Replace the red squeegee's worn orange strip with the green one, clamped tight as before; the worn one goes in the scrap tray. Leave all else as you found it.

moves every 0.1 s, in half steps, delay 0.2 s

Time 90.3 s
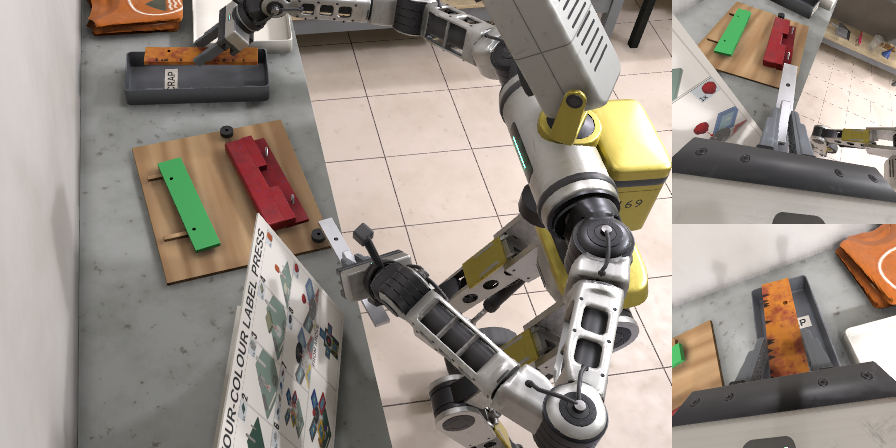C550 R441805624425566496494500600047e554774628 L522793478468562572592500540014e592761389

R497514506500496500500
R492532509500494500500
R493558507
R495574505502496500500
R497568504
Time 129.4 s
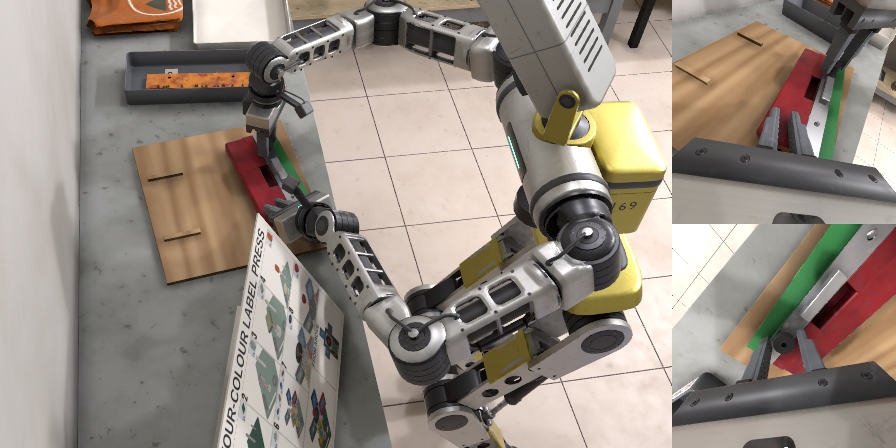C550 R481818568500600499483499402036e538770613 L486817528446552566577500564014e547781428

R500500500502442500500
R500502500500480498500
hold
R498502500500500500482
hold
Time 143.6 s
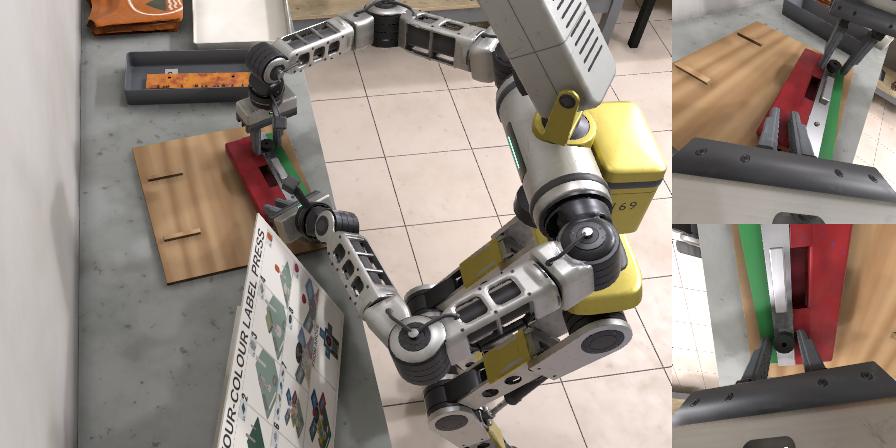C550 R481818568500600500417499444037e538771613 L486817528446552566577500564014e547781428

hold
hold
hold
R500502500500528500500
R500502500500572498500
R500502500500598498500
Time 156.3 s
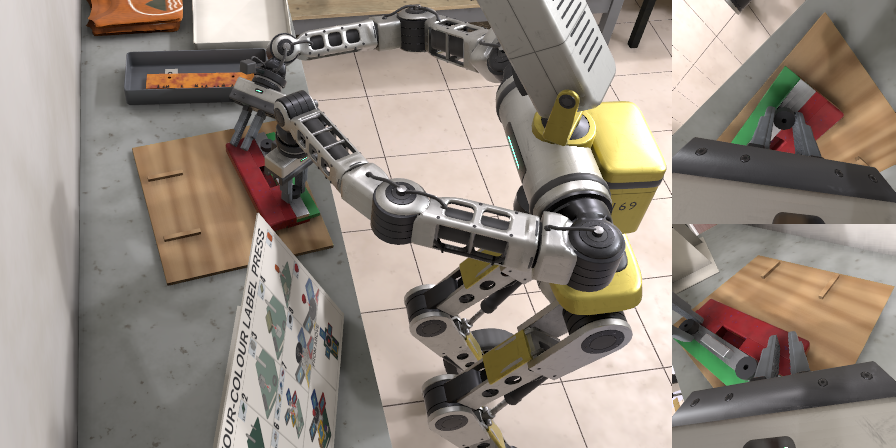C550 R467817567463555425410500544014e557785626 L496818537500600500434500425026e539761479

hold
L500502502
hold
L500500500500472500500
L498494498500428500500
L498494498500400500500
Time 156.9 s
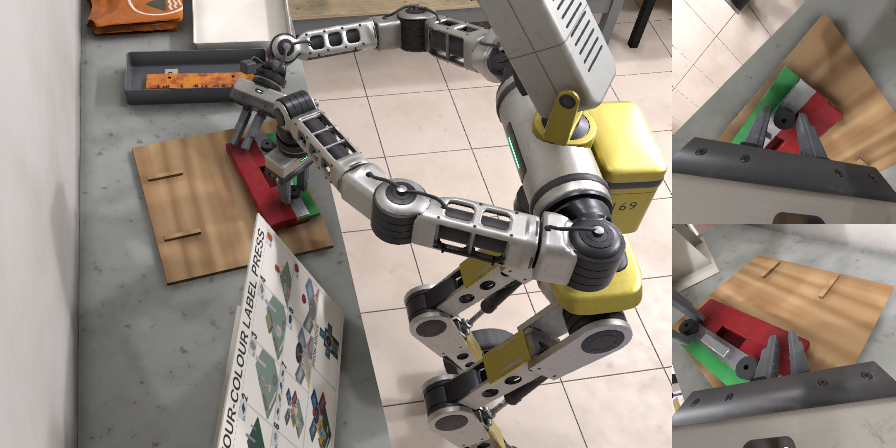C550 R467817567463555425410500544014e557785626 L496818537500600500434500425036e539761479

L500498500500392498500
L498500502500392498500
L498502502500392500500
L500502502500390500500
L500502500500390500500
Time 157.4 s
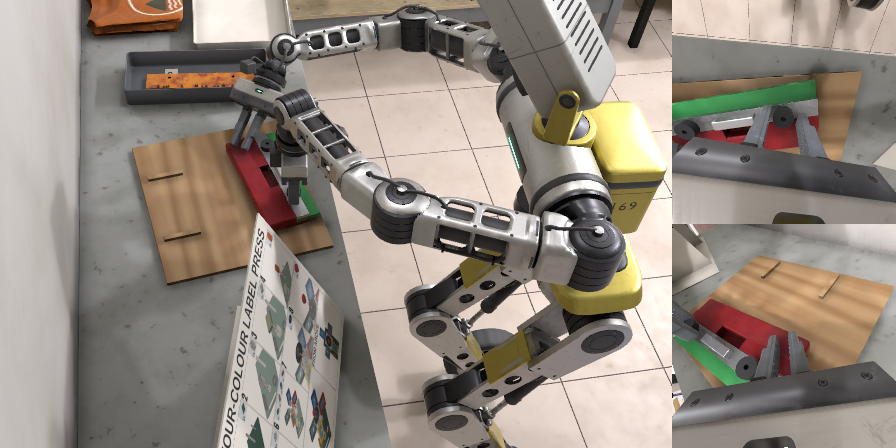C550 R467817567463555425410500544014e557785626 L496817536500600500513500401036e539760479

L498502500500392500500
L498502500500392500500
L498502500500392500500
L498502502500392500500
L498502502500392500500
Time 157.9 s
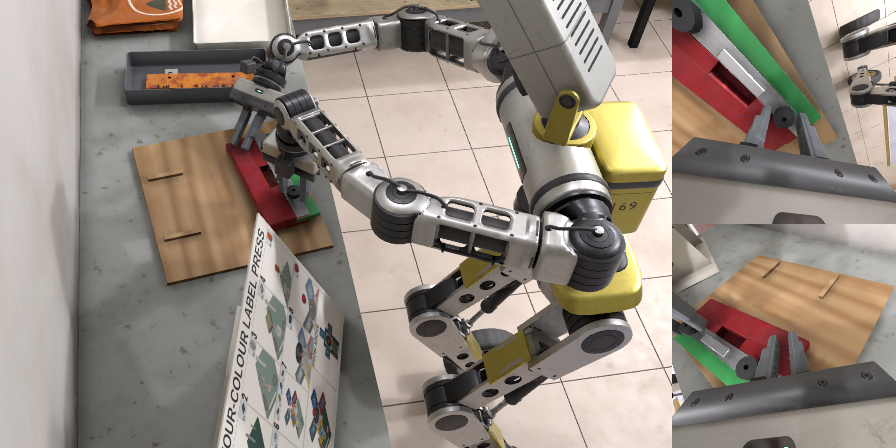C550 R467817567463555425410500544014e557785626 L496817537500600500592500460036e538760479

L500502500500392500500
L500502500500390500500
L498502500500390500500
L498502502500392500500
L498502502500392500500
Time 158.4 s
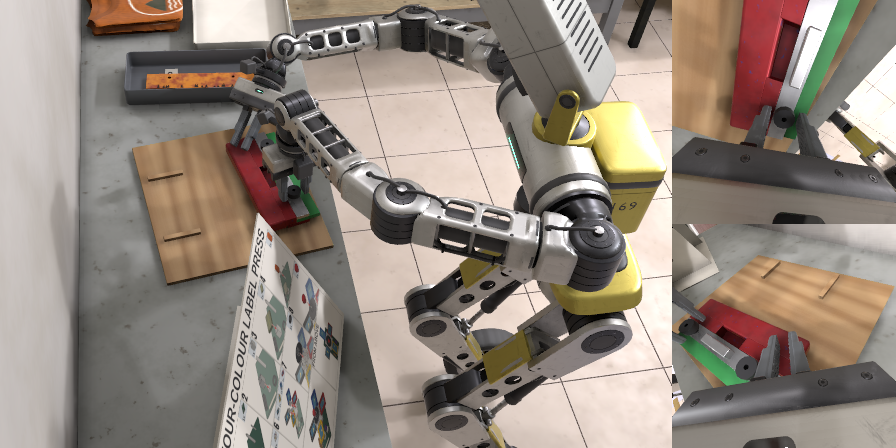C550 R467817567463555425410500544014e557785626 L496817537500600500582500557036e538760478

L500502500500392500500
L500502500500392500500
L498502500500392500500
L498502502500392500500
L498502502500390500500
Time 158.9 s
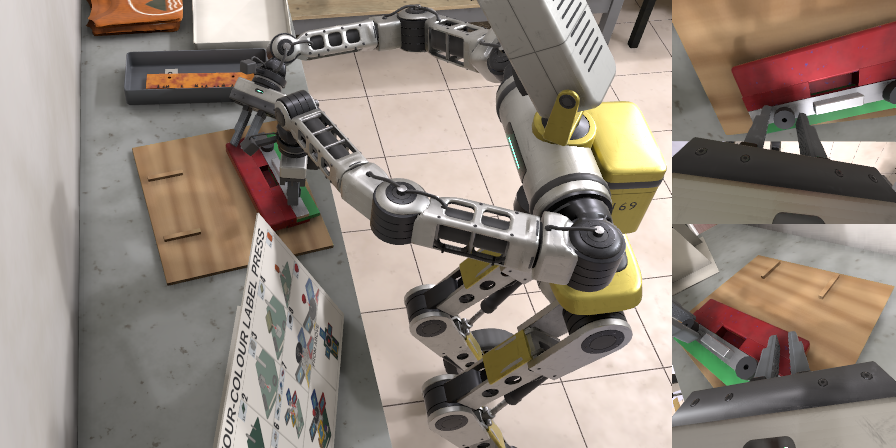C550 R467817567463555425410500544014e557785626 L496817536500600500494500600036e538760478

L498500500500390498500
L498500500500392498500
L500502500500392500500
L500502502500392500500e500508500
L498502500500392500500
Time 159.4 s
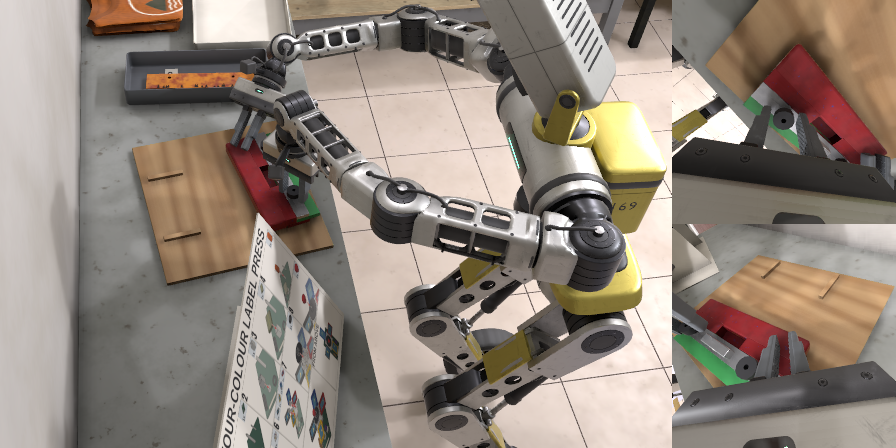C550 R467817567463555425410500544014e557785626 L496817536500600500412500547036e538760479

L500504500500420500500
L498502500500464500500
hold
L500502502500500498482
L500502502
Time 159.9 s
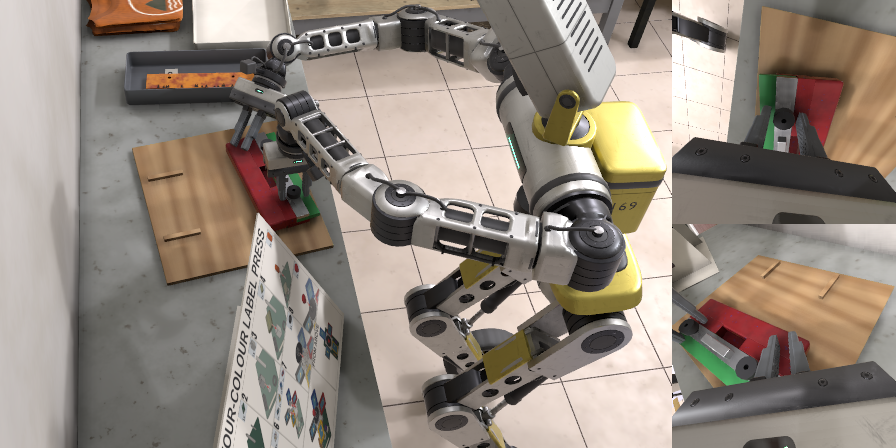C550 R467817567463555425410500544014e557785626 L496818536499600500404500472036e538761478

L498502500500500500500
L498500500
hold
hold
hold
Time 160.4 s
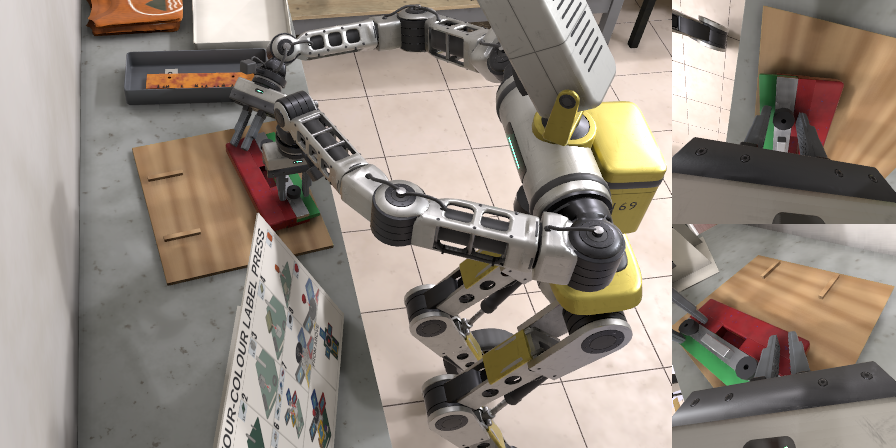C550 R467817567463555425410500544014e557785626 L496818537500600500404500472036e538761478

hold
hold
L498502502500528500500
L498502502500572500500
L498502502500600500500
L500502502500608500500
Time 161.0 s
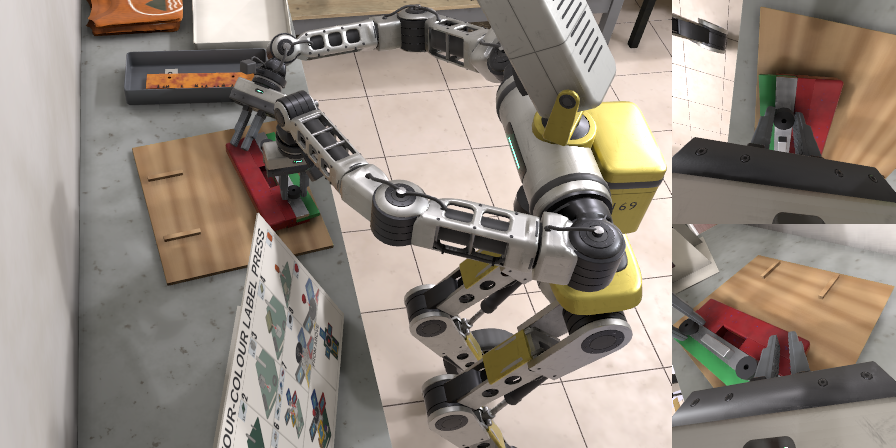C550 R467817567463555425410500544014e557785626 L496818537500600500402500480026e538761478

L500502500500608500500
L500502500500608500500
L500502500498608500500
L500502500500610500500
L500502500500610500500
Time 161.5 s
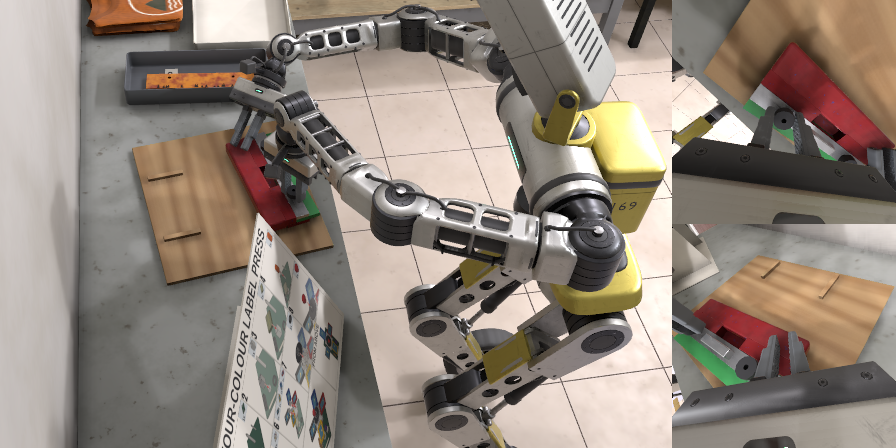C550 R467817567463555425410500544014e557785626 L496818537500600500429500570026e538761478

L500502500500608500500
L500502500500608500500
L500502500500608500500
L500502500500608500500
L500502500500610502500
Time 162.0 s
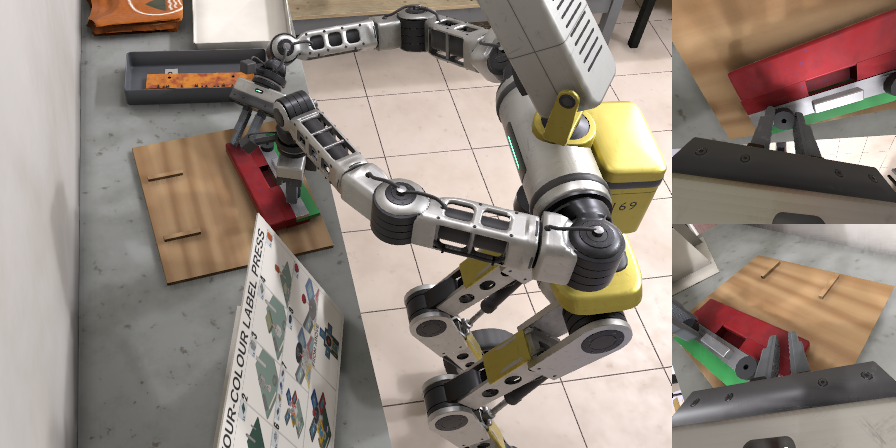C550 R467817567463555425410500544014e557785626 L496818537500600500523500597026e538760479

L500502500500610500500
L500502500500608500500
L500502500500608500500
L498502500500608500500
L498502500500608500500
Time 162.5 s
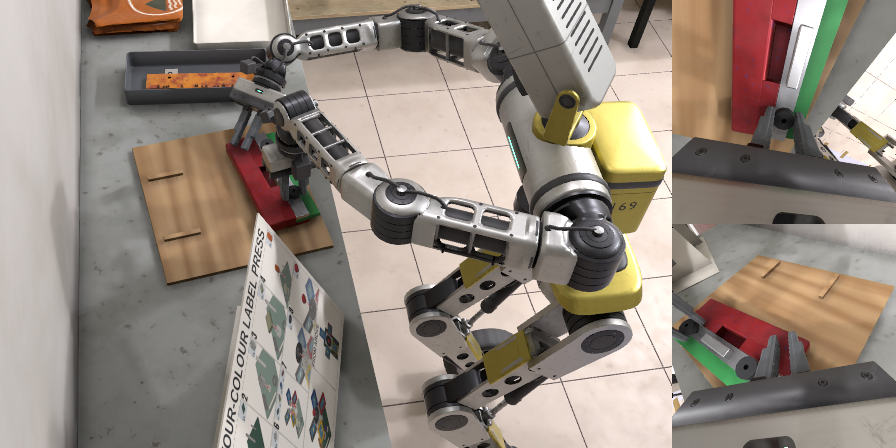C550 R467817567463555425410500544014e557785626 L496818537500600500595500531026e538760479

L498502500500608500500
L498502500500610500500
L498502500500610500500
L498502500500608500500
L498502500500608500500
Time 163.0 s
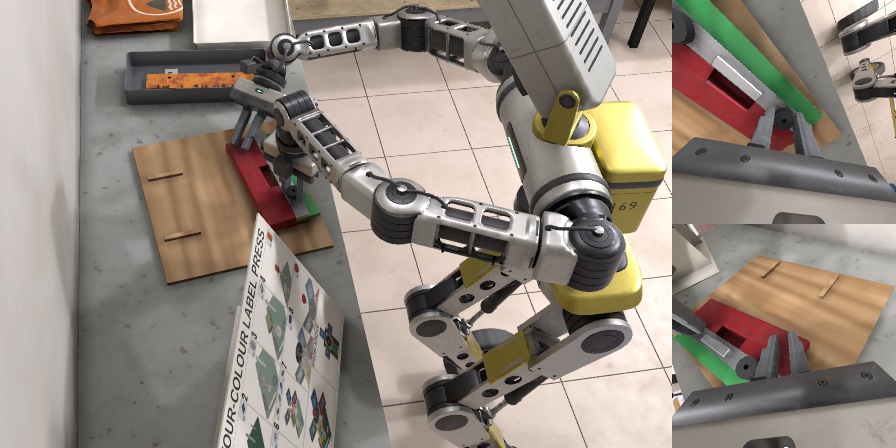C550 R467817567463555425410500544014e557785626 L496818537500600500576500435026e539760479

L498502500500608500500
L498502500500608500500
L498502500500608500500
L498502500500608500500
L498502500500580500500
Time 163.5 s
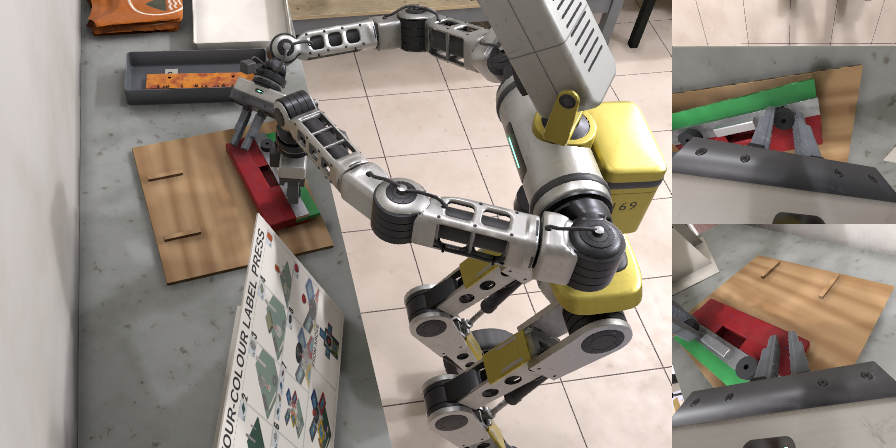C550 R467817567463555425410500544014e557785626 L496818537500600500485500401026e539760479

L498502502500538500500
hold
hold
L498502502502498500510
hold
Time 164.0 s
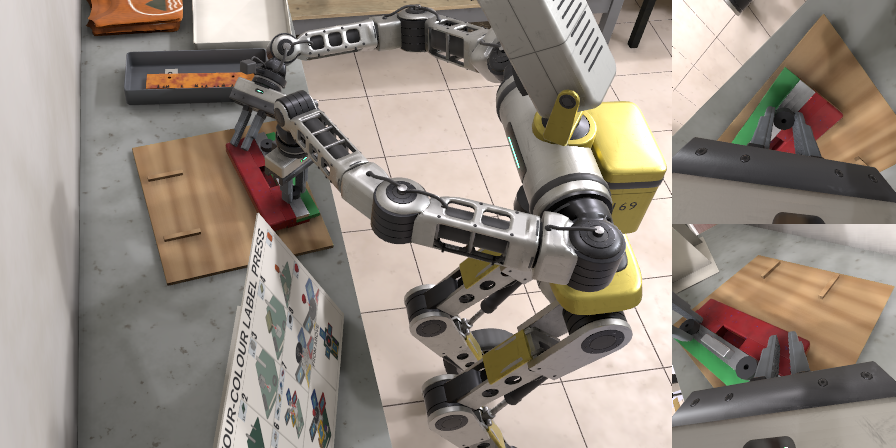C550 R467817567463555425410500544014e557785626 L496818537500600500434500425026e539760479

L498502500500500500500
L500502500500472500500
L500502500500428500500
L498500502500400500500
L498500502500392500500
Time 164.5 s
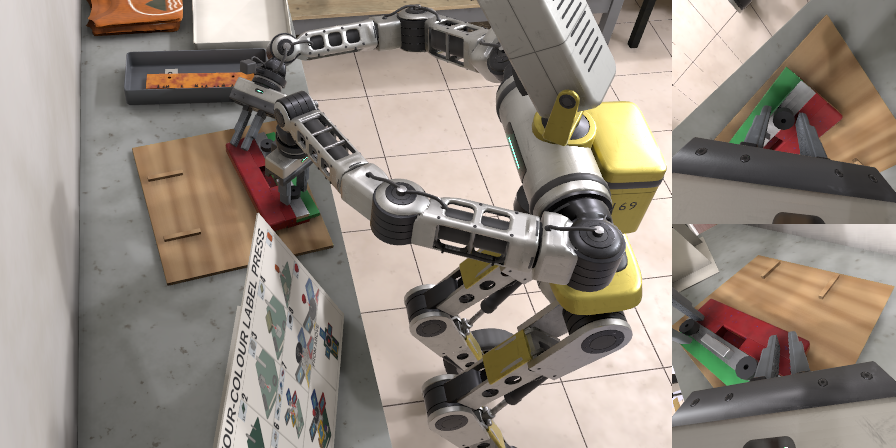C550 R467817567463555425410500544014e557785626 L496818537500600500440500420036e538760478

L500502502500392498500
L500502500500392498500
L498502500500392500500
L498500500500392500500
L498500500500390500500
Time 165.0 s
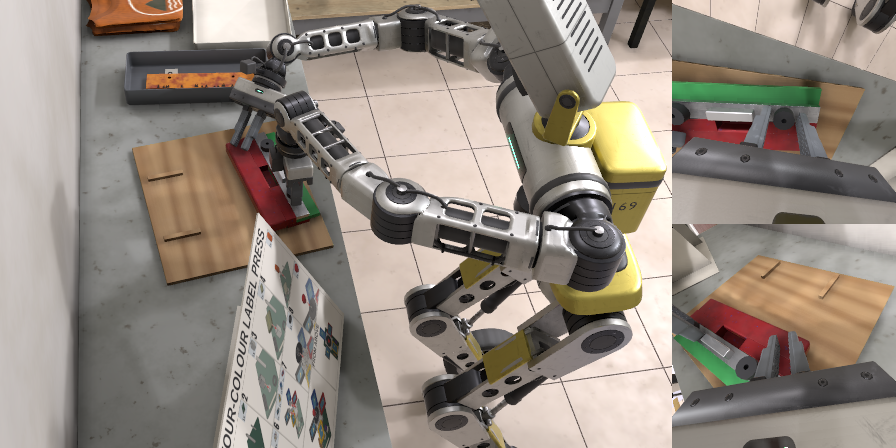C550 R467817567463555425410500544014e557785626 L496818537500600500534500406036e538760479

L498502502500390500500
L498502502500392500500
L500502500500392500500
L500500500500392500500
L498500500500392500500
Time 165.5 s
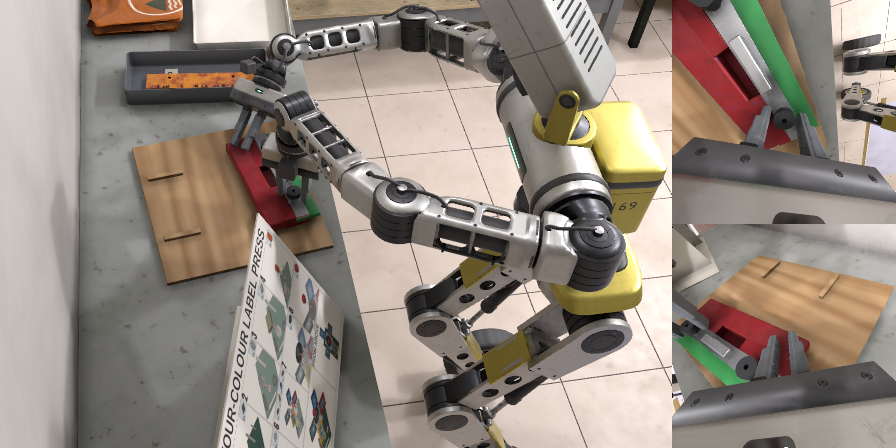C550 R467817567463555425410500544014e557785626 L496818537500600500598500480036e538760479

L498502502500390500500
L498502502500390500500
L500502500500392500500e500510498
L500502500500392500500
L498502500500392500500
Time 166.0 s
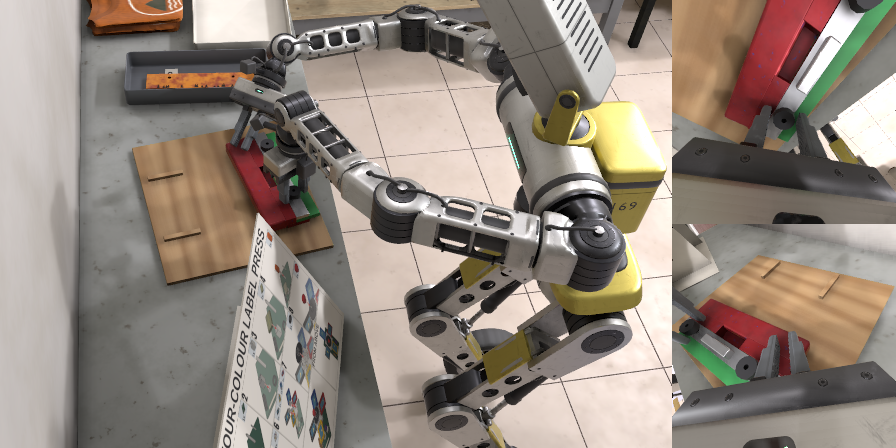C550 R467817567463555425410500544014e557785626 L496818537500600500568500573036e538760479

L498502502500392500500
L498500502500390500500
L500500500500390500500
L500502500500392500500
L498502500500392500500
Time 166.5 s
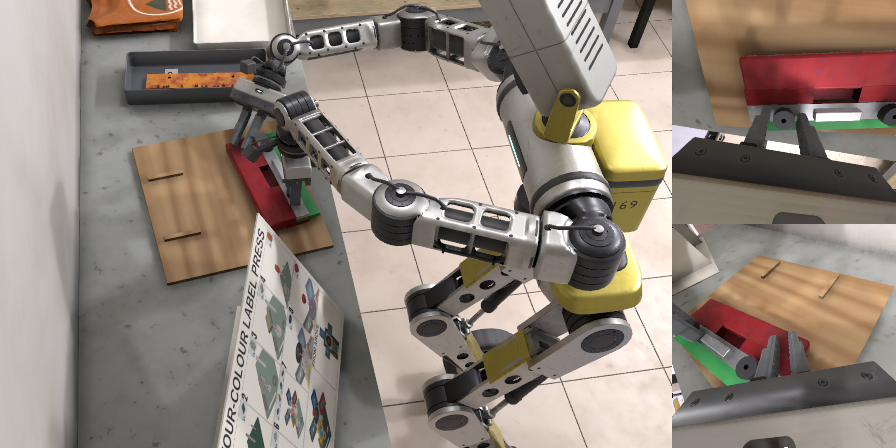C550 R467817567463555425410500544014e557784626 L496818537500600500473500596036e539761479

L498502500500392498500
L498500500500392498500
L500502502500392500500
L500502502500392500500
L498502500500420500500
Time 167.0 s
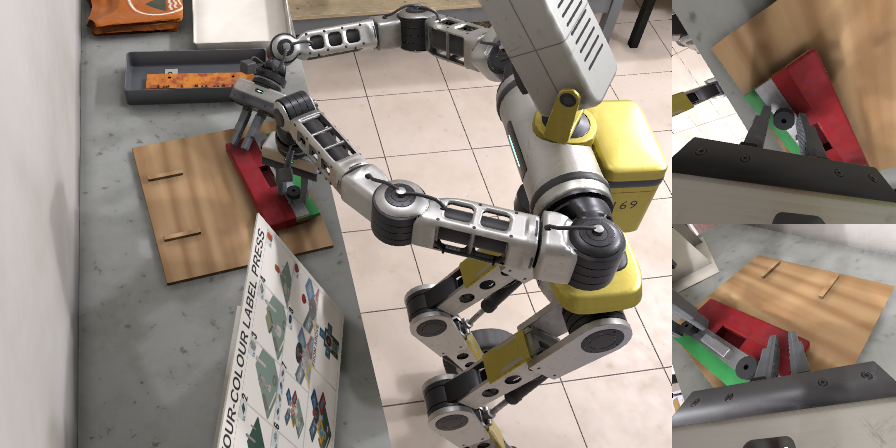C550 R467817567463555425410500544014e557784626 L496818536500600500404500528036e539761479

L498502500500462500500
hold
L498502500500500500482
hold
hold
